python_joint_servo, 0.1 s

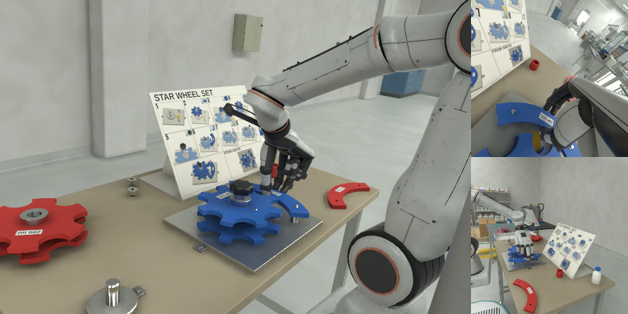R joints 5 -14 131 -61 71 80, 435 -150 61, 2 2 -100, 11 -99 -2, 38, tips 21 35 177, 34 95 178, 9 95 177, -14 61 80, -31 59 72. Torso joints 385. Base. Camera -102 565 447, 66 -68 -33, -69 -72 10
arm.servo_j([0.079, -0.247, 2.295, -1.058, 1.247, 1.391])
arm.gripper.move(0.038)
arm.move_thumb(0.021, 0.035, 0.177)
arm.move_index(0.034, 0.095, 0.178)
arm.move_middle(0.009, 0.095, 0.177)
arm.move_ring(-0.014, 0.061, 0.080)
arm.move_little(-0.031, 0.059, 0.072)
torso.move(0.385)
base.move(0.000, 0.000, 0.000)

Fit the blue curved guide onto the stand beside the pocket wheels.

arm.servo_j([0.078, -0.260, 2.276, -1.058, 1.278, 1.358])
arm.gripper.move(0.039)
arm.move_thumb(0.021, 0.034, 0.177)
arm.move_index(0.034, 0.096, 0.178)
arm.move_middle(0.009, 0.096, 0.177)
arm.move_ring(-0.015, 0.060, 0.080)
arm.move_little(-0.030, 0.059, 0.072)
